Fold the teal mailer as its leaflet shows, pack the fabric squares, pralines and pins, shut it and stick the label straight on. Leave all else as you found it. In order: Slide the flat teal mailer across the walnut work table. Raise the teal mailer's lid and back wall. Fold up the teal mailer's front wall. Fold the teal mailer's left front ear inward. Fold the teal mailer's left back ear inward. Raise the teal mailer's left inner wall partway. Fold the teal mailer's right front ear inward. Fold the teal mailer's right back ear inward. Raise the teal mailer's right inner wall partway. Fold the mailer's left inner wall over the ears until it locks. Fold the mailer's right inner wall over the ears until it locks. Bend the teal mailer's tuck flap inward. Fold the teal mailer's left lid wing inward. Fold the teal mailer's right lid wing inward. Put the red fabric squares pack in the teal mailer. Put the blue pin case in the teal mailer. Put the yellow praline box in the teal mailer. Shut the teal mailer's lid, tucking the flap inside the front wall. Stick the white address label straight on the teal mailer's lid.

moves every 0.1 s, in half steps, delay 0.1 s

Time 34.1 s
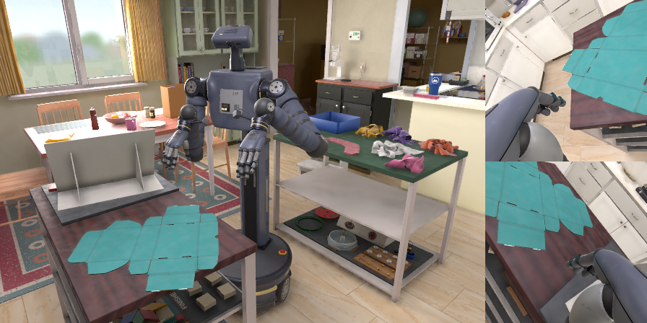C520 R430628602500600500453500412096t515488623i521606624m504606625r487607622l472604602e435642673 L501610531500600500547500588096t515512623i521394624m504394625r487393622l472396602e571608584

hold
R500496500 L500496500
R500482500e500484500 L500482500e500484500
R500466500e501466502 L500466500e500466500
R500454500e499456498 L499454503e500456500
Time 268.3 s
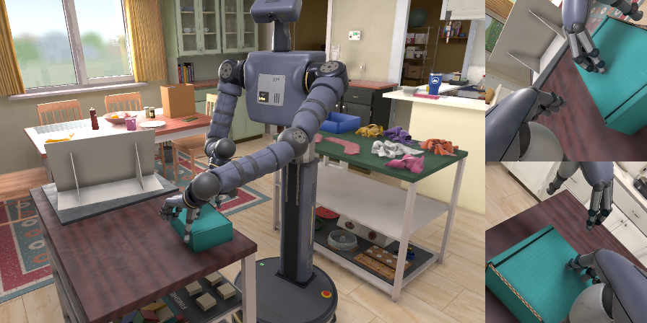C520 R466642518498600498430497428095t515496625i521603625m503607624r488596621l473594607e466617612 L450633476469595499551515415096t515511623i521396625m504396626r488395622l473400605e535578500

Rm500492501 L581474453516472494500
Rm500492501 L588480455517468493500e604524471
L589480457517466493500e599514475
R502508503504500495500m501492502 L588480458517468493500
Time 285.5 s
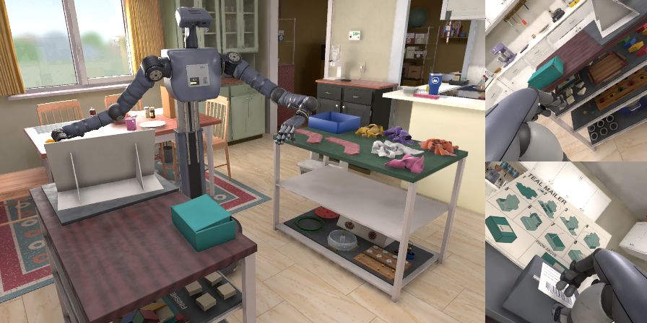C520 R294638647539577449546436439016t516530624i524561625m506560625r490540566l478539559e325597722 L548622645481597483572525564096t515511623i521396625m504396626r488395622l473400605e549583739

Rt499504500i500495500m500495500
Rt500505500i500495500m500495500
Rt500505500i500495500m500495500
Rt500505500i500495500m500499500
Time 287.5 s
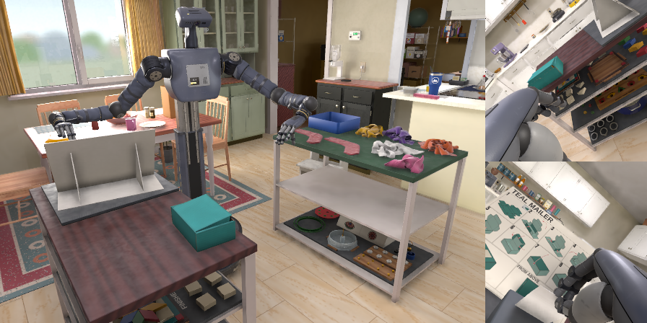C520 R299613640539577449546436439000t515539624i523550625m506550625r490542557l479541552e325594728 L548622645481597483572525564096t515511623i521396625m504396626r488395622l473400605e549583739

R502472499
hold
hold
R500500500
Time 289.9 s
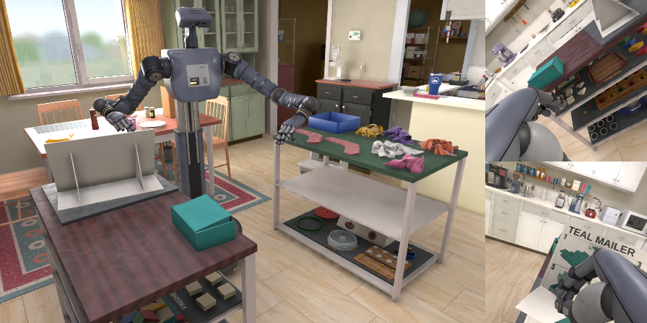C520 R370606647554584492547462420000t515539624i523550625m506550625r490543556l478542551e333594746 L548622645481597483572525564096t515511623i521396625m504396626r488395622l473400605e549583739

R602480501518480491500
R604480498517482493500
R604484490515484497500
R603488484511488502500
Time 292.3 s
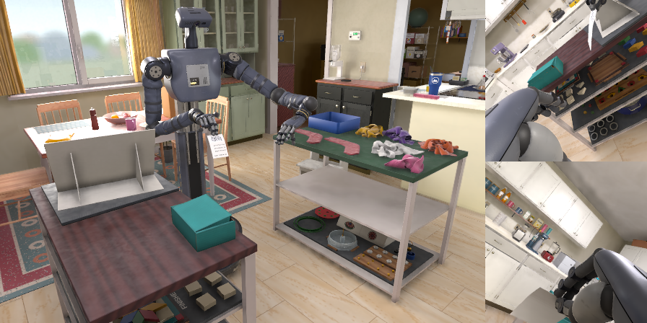C520 R465606637533564431528423442000t514539624i523550625m506551626r490543556l478542551e374621720 L548622645481597483572525564096t515511623i521396625m504396626r488395622l473400605e549583739

B505500502
B511500503
B517500505
B522500506
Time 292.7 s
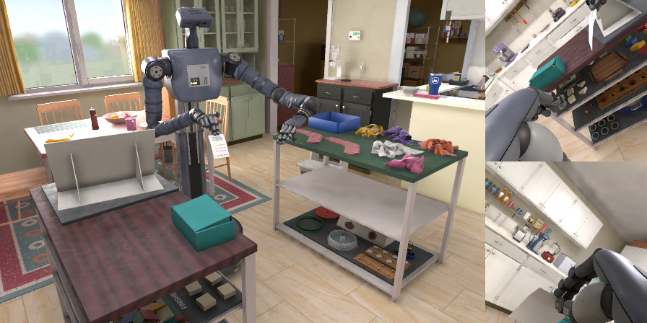C520 R467606635534564431528423443000t514539624i523550625m506551626r490543556l478542551e375621718 L550621644481597483572526564096t515511623i521396625m504396626r488395622l473400605e550583738

B527500508
R502500499 B532500509
B537500511
B541501512
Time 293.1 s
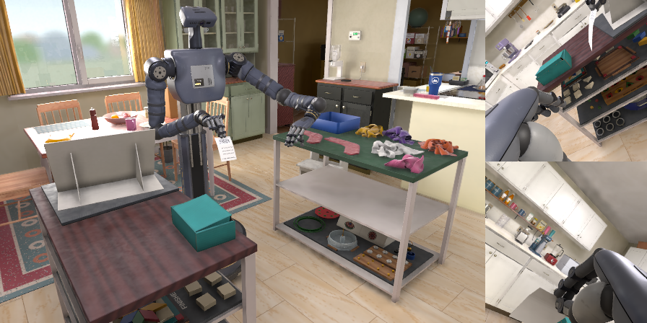C520 R476606624535564432530423443000t514539624i523550625m506551626r490543556l478542551e382621707 L559621635481597483571526566096t515511623i521396625m504396626r488395622l473400605e556583730

B545501513
B550501513
B554501513
B557501515
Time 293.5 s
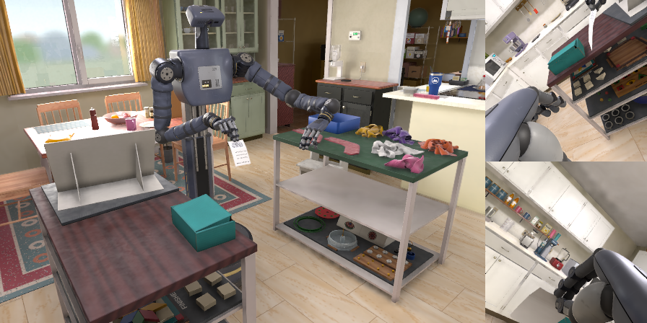C520 R491606608538564433532423444000t514539624i523550625m506551626r490543556l478542551e393621687 L574621623482597482568526569096t515511623i521396625m504396626r488395622l473400605e566583718

B560501516
B563501517
B566501517
Rm500495498 B568501518
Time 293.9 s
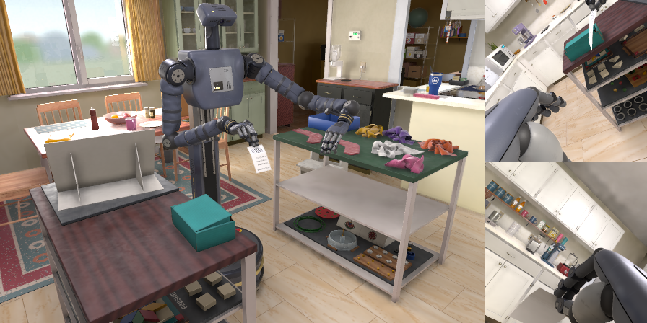C520 R512606588541564435535423446000t514539624i523550625m506551626r490543556l478542551e410621663 L594621607483597481564525572096t515511623i521396625m504396626r488395622l473400605e581583702

B570501519
B571501520
R501500502 L501500502 B572502520
B573502520
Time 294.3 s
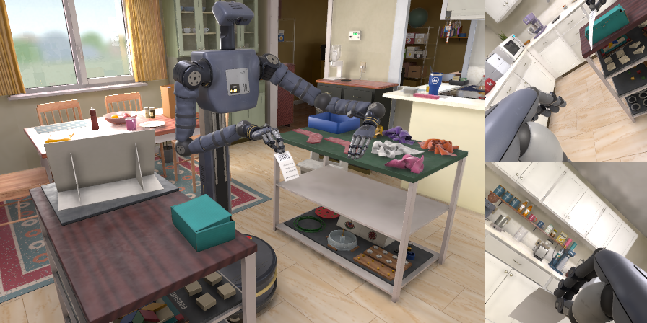C520 R537606566545564438538423448000t514539624i522550625m506550626r490543556l478542551e430621635 L617622590484597480560525576096t515511623i521396625m504396626r488395622l473400605e599583684

B573501518
L499500498 B573501518
R499500498 B572502520
L500500500 B571502520
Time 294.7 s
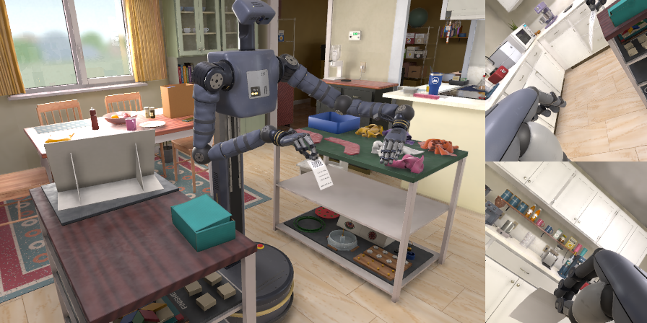C520 R564606545549564441541423451000t514539624i522550625m506550626r490543556l478542551e453621608 L643622574485597479555525580096t515511623i521396625m504396626r488395622l473400605e619583667

B570501518
B568501517
B566501518
B563501517
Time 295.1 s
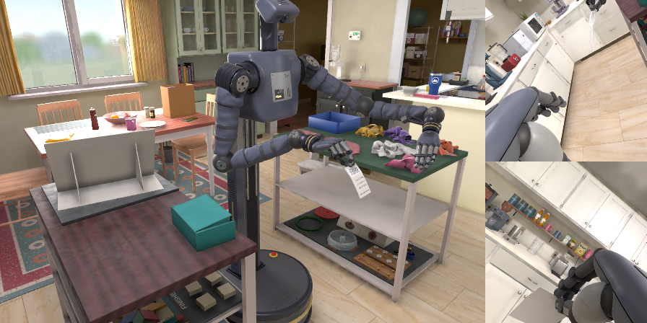C520 R592606527552564444544423453000t514539624i522550625m506550626r490543556l478542551e477621582 L669622560487597478550525583096t515511623i521396625m504396626r488395622l473400605e639583651

B560501516
B557501516
B554501515
B549501513
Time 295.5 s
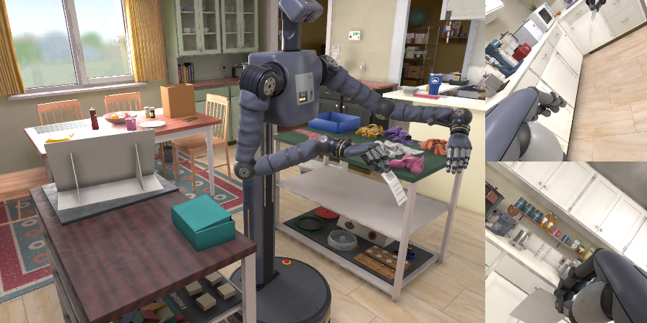C520 R616606513555564447546423455000t514539624i522550625m506550626r490543556l478542551e499621562 L691622550488597478546525585096t515511623i521396625m504396626r488395622l473400605e657583639

B545501512
B541501510
B537501509
B531501507
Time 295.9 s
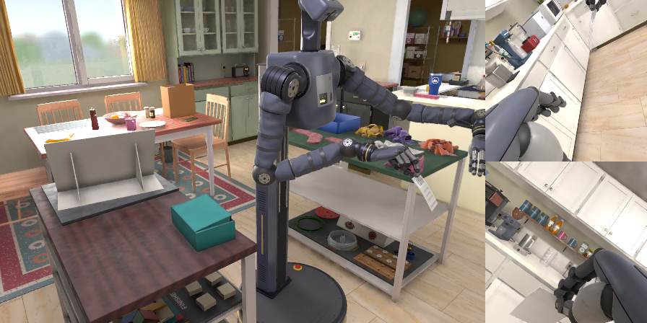C520 R634606503557564449548423457000t514539624i522550625m506550626r490543556l478542551e517621547 L708622543489597477543525587096t515511623i521396625m504396626r488395622l473400605e671583630

B526500506
B521500504
B516500505
B511500504
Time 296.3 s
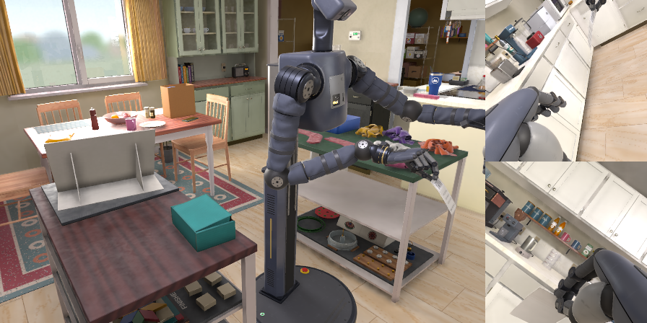C520 R644606497558564450549423458000t514539624i522550625m506550626r490543556l478542551e527621539 L717622538489597477541525588096t515511623i521396625m504396626r488395622l473400605e680583625

B506500503
B501500500
Rt501508497m499495497 B499500496
B499500490
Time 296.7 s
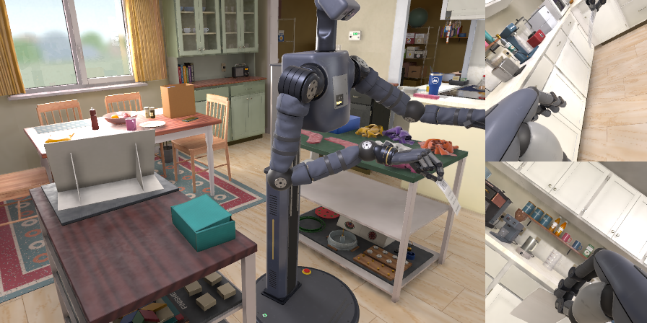C520 R646606496558564450549423458000t514539624i522550625m506550626r490543556l478542551e530621536 L719622537489597477541526588096t515511623i521396625m504396626r488395622l473400605e682583623

B500500483
B500500476
L499500496 B500500470
R499500498 B499500465
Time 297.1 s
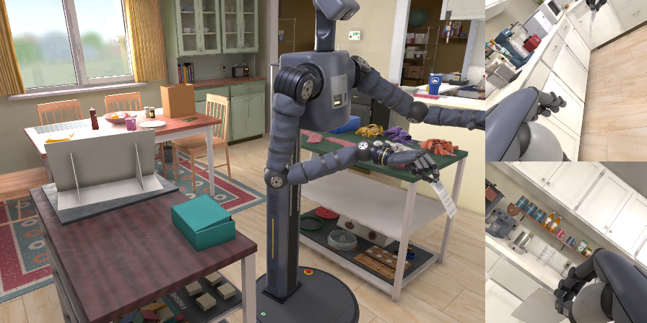C520 R640606492555564446546423455000t514538624i522549625m506550625r490543556l478542551e527621538 L716622528488597478546526585096t515511623i521396625m504396626r488395622l473400605e684583618

B499500461
B499500456
R497500499 B499500450
R499500498 L501500497 B499500445
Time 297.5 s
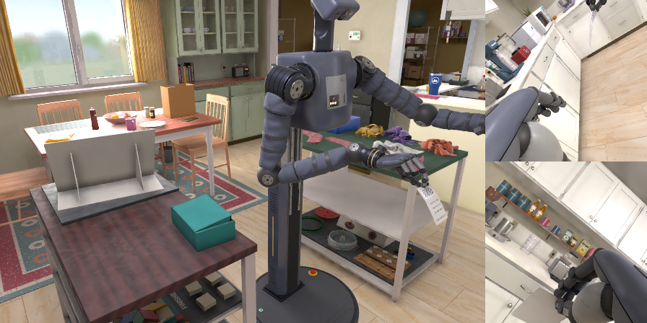C520 R627606483548564440540423450000t514538624i522549625m506550625r490543556l478542551e521621543 L706621510485597479557526578096t515511623i521396625m504396626r488395622l473400605e686583603

B499500441
B499500438
B499500434
L498500501 B498500430
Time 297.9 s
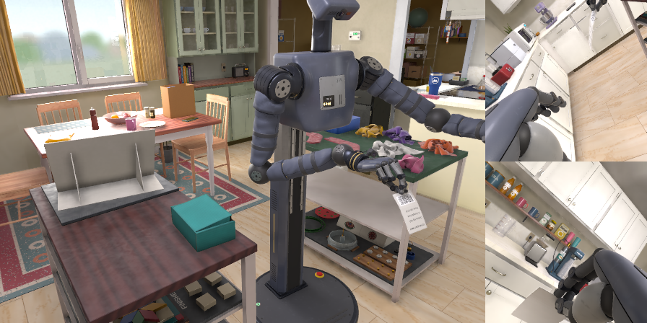C520 R606606473536564432530423443000t514538624i522549625m506550625r490543556l478542551e513621552 L689621484481597483570526567096t515511623i521396625m504396626r488395622l473400605e687583581

B498500427
B498500424
R497500499 B499500422
L499500498 B499501420
